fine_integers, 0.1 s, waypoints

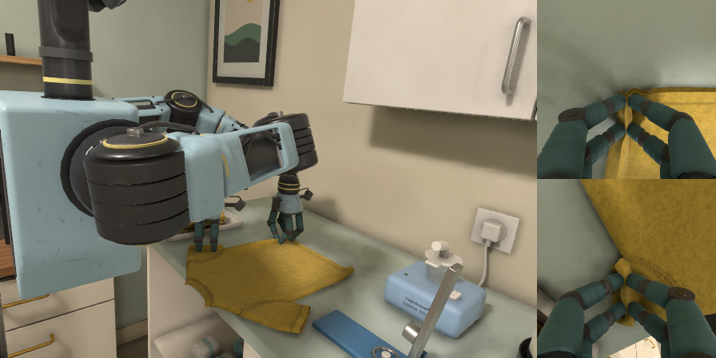R 362 134 895, 0 0 -100, -55 -83 0, 0, tips 19 -9 129, 19 7 128, -19 8 129, -19 -8 129. L 571 74 894, 1 0 -100, 0 -100 0, 0, tips 19 8 129, 19 -7 129, -19 -8 129, -19 7 129. Base. Camera -47 -575 1288, 62 74 -25, 78 -63 8
36202,13362,89458,30052,-9063,67,0,1877,-921,12901,1857,676,12844,-1857,758,12870,-1857,-797,12863,57148,7410,89445,31370,53,93,0,1859,849,12908,1857,-746,12920,-1857,-802,12912,-1857,738,12887,0,0,0

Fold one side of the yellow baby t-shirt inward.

36250,12996,90632,30116,-8786,50,0,1876,1263,11616,1857,-2413,10649,-1857,-2334,10674,-1857,2292,10670,57242,7298,89876,31369,-94,-39,0,1858,-1333,11622,1857,2438,10534,-1857,2480,10615,-1857,-2442,10590,-10,-3,-1
